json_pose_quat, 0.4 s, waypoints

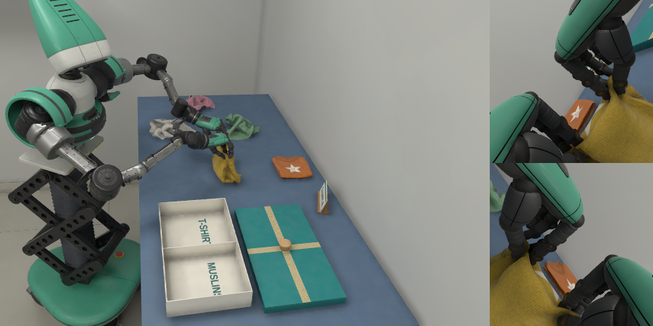R 583 148 117, 40 27 -88, 49 75 45, 1, tips 16 38 125, 22 54 127, 4 54 125, -13 47 121, -28 49 109. L 543 231 117, 45 13 -88, -89 16 -43, 2, tips 16 -37 124, 22 -54 127, 3 -55 126, -12 -43 119, -27 -49 109. Base. Camera 909 -1297 990, -14 84 -52, 98 21 7
{"right": {"position": [0.583, 0.148, 0.117], "rotation": [0.152, 0.298, 0.922, 0.194], "gripper": 0.001, "thumb": [0.016, 0.038, 0.125], "index": [0.022, 0.054, 0.127], "middle": [0.004, 0.054, 0.125], "ring": [-0.013, 0.047, 0.121], "little": [-0.028, 0.049, 0.109]}, "left": {"position": [0.543, 0.231, 0.117], "rotation": [0.220, -0.640, 0.729, -0.104], "gripper": 0.002, "thumb": [0.016, -0.037, 0.124], "index": [0.022, -0.054, 0.127], "middle": [0.003, -0.055, 0.126], "ring": [-0.012, -0.043, 0.119], "little": [-0.027, -0.049, 0.109]}, "base": [0.000, 0.000, 0.000]}

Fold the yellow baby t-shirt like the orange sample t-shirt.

{"right": {"position": [0.569, 0.140, 0.097], "rotation": [0.144, 0.299, 0.925, 0.184], "gripper": 0.000, "thumb": [0.021, 0.080, 0.100], "index": [0.018, 0.025, 0.113], "middle": [0.005, 0.043, 0.119]}, "left": {"position": [0.529, 0.223, 0.097], "rotation": [0.207, -0.643, 0.730, -0.100], "gripper": 0.000, "thumb": [0.021, -0.078, 0.101], "index": [0.019, -0.027, 0.113], "middle": [0.005, -0.042, 0.119], "ring": [-0.012, -0.042, 0.119], "little": [-0.027, -0.050, 0.109]}, "base": [0.000, 0.000, 0.001]}
